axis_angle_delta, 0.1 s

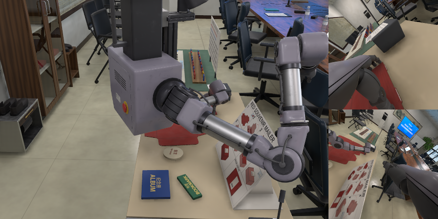R 381 -338 1231, -3 -1 -100, 69 72 -3, 30, tips 55 104 74, 30 143 97, 5 153 102, -20 145 97, -45 123 84. L 602 386 779, -4 2 -100, -35 -94 -1, 96, tips 15 32 111, 28 -123 112, 5 -126 112, -18 -122 112, -43 -116 93. Base. Camera -390 -968 1664, 39 79 -47, 90 -44 1

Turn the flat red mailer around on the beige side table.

right position: -0.1 0.0 0.0; gripper: 3.0; thumb: 0.1 0.0 0.0; index: 0.0 0.0 0.0; ring: 0.0 0.0 0.0; little: 0.0 0.0 0.1
left position: -0.4 2.0 -0.3; rotation: -0.01 0.11 0.99 4.5; thumb: 0.0 -0.4 0.3; index: 0.0 0.1 0.0; middle: 0.0 0.1 0.1; ring: 0.0 0.2 0.1; little: 0.1 0.2 0.2
base: 0.0 0.0 0.0
